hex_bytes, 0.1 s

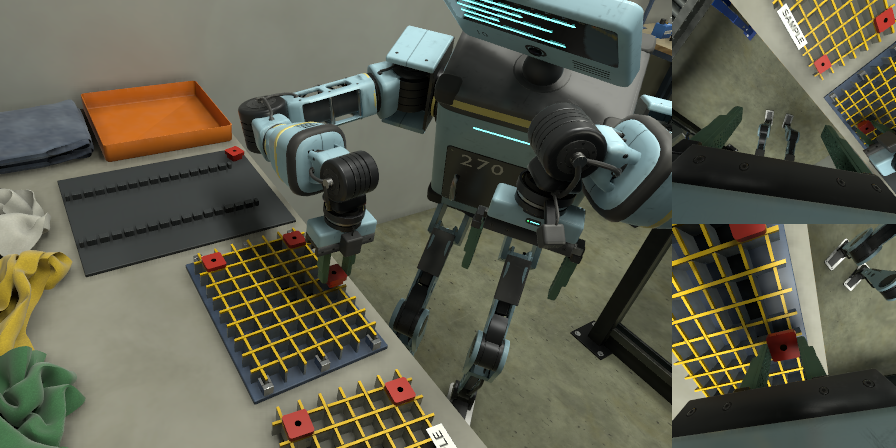R 65 646 696, -1 100 2, 88 0 48, 37. L 293 473 533, 0 100 0, -91 0 42, 110. Base. Camera 730, 6 61 79, 99 -10 0

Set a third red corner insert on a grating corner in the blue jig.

6F37FA80781A8017EAC05800800800800800800000800800800
